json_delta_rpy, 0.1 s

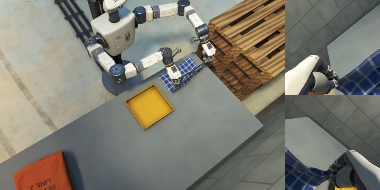R 632 45 952, 21 -3 -98, 97 -15 21, 0, tips 14 41 125, 22 53 126, 3 52 125, -12 47 122, -27 49 110. L 666 330 956, 21 -3 -98, -97 14 -21, 0, tips 16 -38 126, 22 -51 126, 4 -47 126, -12 -47 121, -28 -49 110. Base. Camera 881 -526 2006, -28 29 -91, 68 73 2

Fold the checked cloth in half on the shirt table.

{"left": {"position": {"x": 1.1, "y": -0.2, "z": 2.0}}}
